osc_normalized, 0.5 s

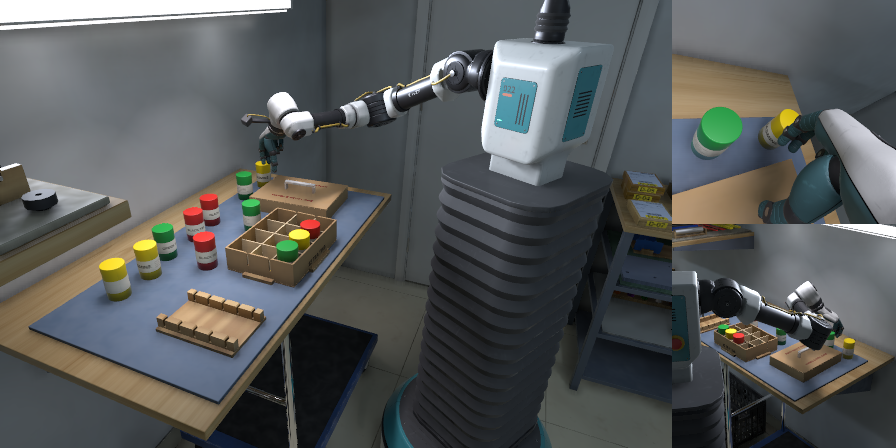R 343 -646 120, 0 0 -100, -17 -99 0, 64, tips 15 7 125, 24 86 126, 6 87 126, -10 40 66, -22 39 59. Base. Camera 962 550 603, -53 -71 -46, -81 59 1

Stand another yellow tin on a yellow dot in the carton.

[-0.131, -0.519, -0.038, 0.006, -0.004, -0.474, -0.35, 0.000, 0.000, 0.000, 0.000, 0.000, 0.000, 0.000, 0.000, 0.000, 0.000, 0.000, 0.000, 0.000, 0.000, 0.000, 0.000, 0.000, 0.000]
